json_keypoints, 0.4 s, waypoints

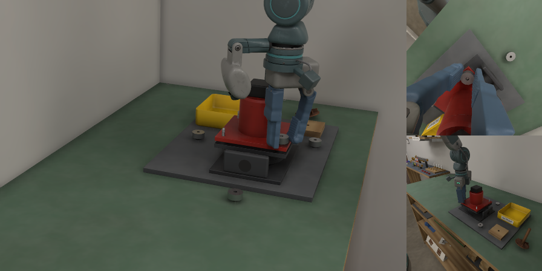R 517 154 86, 0 1 -100, 64 77 1, 24. Camera 40 1086 488, 53 -77 -36, -82 -58 4
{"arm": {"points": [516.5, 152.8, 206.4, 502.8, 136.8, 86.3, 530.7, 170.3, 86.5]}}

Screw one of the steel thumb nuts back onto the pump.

{"arm": {"points": [525.6, 152.0, 207.0, 500.8, 140.6, 87.1, 549.6, 163.3, 86.9]}}
